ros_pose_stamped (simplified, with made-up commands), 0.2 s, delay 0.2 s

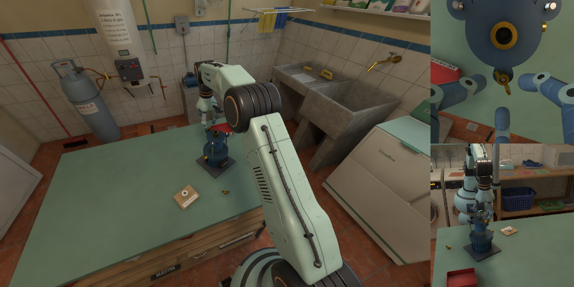R 650 -4 1081, -1 -1 -100, 10 99 -1, 40, tips 0 -28 146, 24 14 146, -24 14 146. Base. Camera 44 182 1573, 66 -25 -71, -35 -94 0
pose: {position: {x: 0.6504, y: -0.0041, z: 1.0806}, orientation: {x: -0.051, y: -0.999, z: 0.004, w: 0.003}}
gripper: {position: 0.0400}
thumb: {thumb_x: 0.0000, thumb_y: -0.0278, thumb_z: 0.1463}
index: {index_x: 0.0245, index_y: 0.0138, index_z: 0.1463}
middle: {middle_x: -0.0242, middle_y: 0.0142, middle_z: 0.1461}
base: {forward: 0.0000, left: 0.0000, turn_left: 0.000}

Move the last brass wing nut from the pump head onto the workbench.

pose: {position: {x: 0.6508, y: -0.0049, z: 1.0529}, orientation: {x: -0.028, y: -1.000, z: 0.004, w: 0.003}}
gripper: {position: 0.0404}
thumb: {thumb_x: 0.0000, thumb_y: -0.0280, thumb_z: 0.1461}
index: {index_x: 0.0244, index_y: 0.0137, index_z: 0.1463}
middle: {middle_x: -0.0251, middle_y: 0.0150, middle_z: 0.1461}
